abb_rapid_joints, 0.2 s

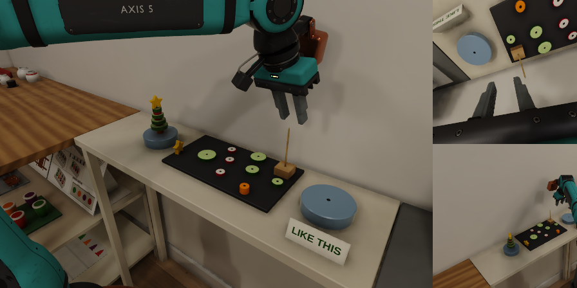R joints 43 -16 107 6 67 -25, 450 -332 199, 33 -18 -93, 33 94 -7, 32. Camera -76 -454 429, 76 43 -49, 48 -87 -3
MoveAbsJ [42.8,-16.0,107.2,5.7,67.4,-25.2], vmax, fine, tool0;
g_MoveTo 31.7;

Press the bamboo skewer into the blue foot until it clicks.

MoveAbsJ [39.4,-21.0,117.8,4.8,51.7,-15.2], vmax, fine, tool0;
